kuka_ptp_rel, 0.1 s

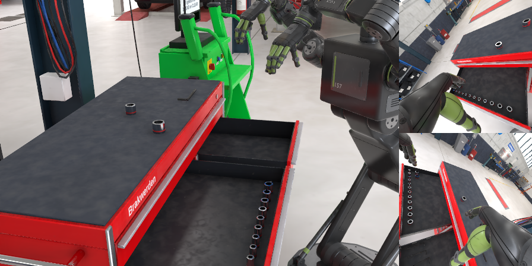R joints 31 113 22 125 -63 89 -140, 282 -321 1259, 0 0 -100, 100 0 0, 96, tips 15 -12 123, 24 105 124, 6 106 125, -10 40 66, -21 39 60. L joints 131 12 -84 107 96 -95 95, 358 -47 1221, 0 0 -100, -100 0 0, 96, tips 15 12 123, 21 -106 124, 4 -106 125, -13 -107 122, -28 -104 102. Torso joints 432. Camera 1309 1098 1606, -45 -81 -38, -87 49 -3

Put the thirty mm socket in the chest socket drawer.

R: PTP_REL {A1 0.98, A2 -0.62, A3 -2.26, A4 0.73, A5 -1.13, A6 -0.83, A7 -0.24}
R: GRIP(85.0)
R: SET_thumb({thumb_x 0.1, thumb_y 5.9, thumb_z 0.5})
R: SET_index({index_x 0.0, index_y -7.5, index_z 0.5})
R: SET_middle({middle_x 0.0, middle_y -6.0, middle_z 0.0})
R: SET_little({little_x -0.4, little_y 0.1, little_z -1.1})
L: PTP_REL {A1 -0.06, A2 -0.06, A3 -0.06, A4 0.01, A5 -0.07, A6 0.05, A7 0.06}
